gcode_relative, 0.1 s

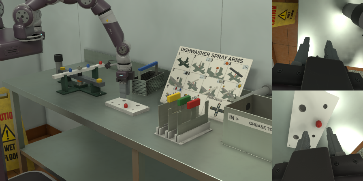R 353 -517 864, 0 1 -100, -86 -51 0, 42. L 386 326 939, 0 0 -100, 0 -100 0, 38. Base. Camera -827 -1891 1494, 64 70 -32, 73 -68 -2

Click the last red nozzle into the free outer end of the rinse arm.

G4 P0
